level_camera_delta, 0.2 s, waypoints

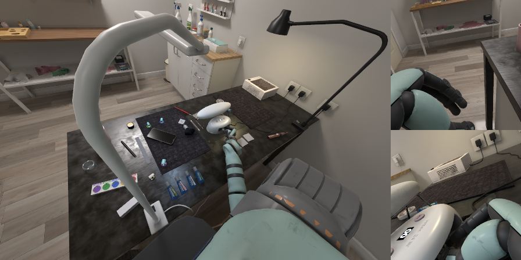R 238 555 540, -44 34 83, 88 0 47, 1, tips 14 27 105, 14 44 106, 5 37 59. L -458 462 -24, 37 82 44, 76 0 -64, 17, tips 13 -24 104, 20 -54 105, 6 -54 106. Base. Head -40 41. Camera 578, 8 74 67, 99 -11 0

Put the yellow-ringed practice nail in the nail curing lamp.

R500500500500500500511t499495500i498513500m500500501 L500500500500500500501t500500500m500499499 B500500500 E501500
